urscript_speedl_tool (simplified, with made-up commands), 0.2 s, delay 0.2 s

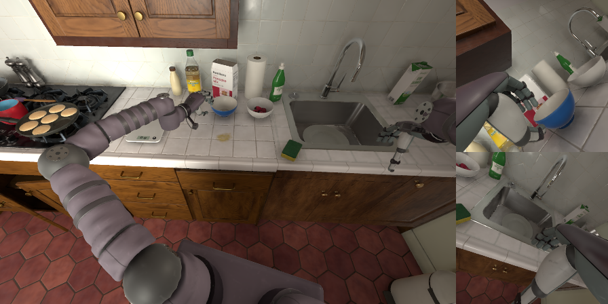R 524 456 397, 0 100 0, 29 0 96, 114, tips 15 -24 137, 21 109 141, 4 109 141, -13 110 136, -28 111 118. L -99 542 773, 35 69 63, -44 72 -54, 36, tips 15 -16 140, 21 -66 140, 4 -68 140, -12 -69 136, -27 -72 121. Camera 644, 0 75 66, 100 0 0

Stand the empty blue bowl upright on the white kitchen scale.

right: speedl(in_tool([0.000, 0.000, 0.000, 0.00, 0.00, 0.00]), a=5)
right: rq_move(0)
right: set_thumb([0.000, 0.000, 0.000])
right: set_index([0.000, 0.000, 0.000])
right: set_middle([0.000, 0.000, 0.000])
right: set_ring([0.000, 0.000, 0.000])
right: set_little([0.000, 0.000, 0.000])
left: speedl(in_tool([0.003, -0.004, 0.003, 0.02, -0.02, 0.01]), a=5)
left: rq_move(171)
left: set_thumb([0.000, 0.000, 0.000])
left: set_index([0.000, 0.000, 0.000])
left: set_middle([0.000, 0.000, 0.000])
left: set_ring([0.000, 0.000, 0.000])
left: set_little([0.000, 0.000, 0.000])
